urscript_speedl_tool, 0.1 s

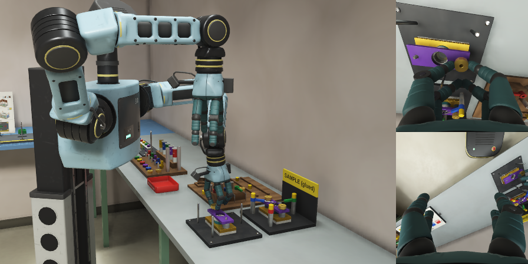R 24 185 892, 0 100 0, 16 0 99, 112, tips 19 -66 131, 19 66 131, -19 66 131, -19 -66 131. L 72 491 1258, 9 100 3, -49 1 87, 19, tips 19 17 131, 19 -19 131, -19 -6 127, -19 6 127. Base. Camera 566, 0 20 98, 100 -1 0

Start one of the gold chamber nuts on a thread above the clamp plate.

speedl(in_tool([0.000, 0.000, 0.000, 0.00, 0.00, 0.00]), a=5) # right
rq_move(0) # right
set_thumb([0.000, 0.000, 0.000]) # right
set_index([0.000, 0.000, 0.000]) # right
set_middle([0.000, 0.000, 0.000]) # right
set_ring([0.000, 0.000, 0.000]) # right
speedl(in_tool([0.000, 0.000, 0.000, -0.02, 0.04, 0.27]), a=5) # left
rq_move(244) # left
set_thumb([0.000, 0.000, 0.000]) # left
set_index([0.000, 0.000, 0.000]) # left
set_middle([0.000, 0.000, 0.000]) # left
set_ring([0.000, 0.000, 0.000]) # left
set_base([0.000, 0.000, 0.00])
